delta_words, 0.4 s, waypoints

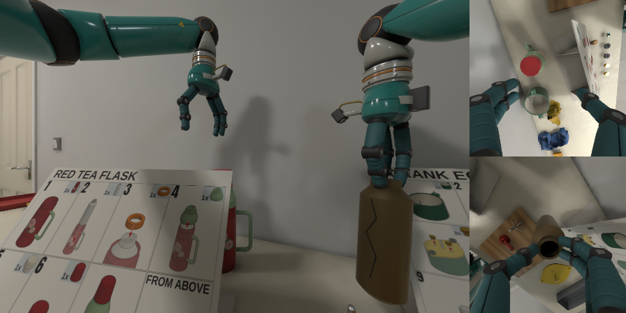R 245 35 259, 0 100 1, 86 0 52, 28, tips 0 -22 145, 12 24 146, -12 24 147. L -78 -72 401, 0 100 0, -60 0 -80, 92, tips 0 55 145, 12 -54 146, -12 -54 146. Base. Head 41 0. Camera 292, 0 0 100, 100 0 0

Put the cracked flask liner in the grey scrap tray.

R right 70 up 24 near 62 tipaway 0 close 15t500526489i500479493m500478493 L right 1 ccw 1 open 1t500500500i500500500m500500500 B500500500 E500500
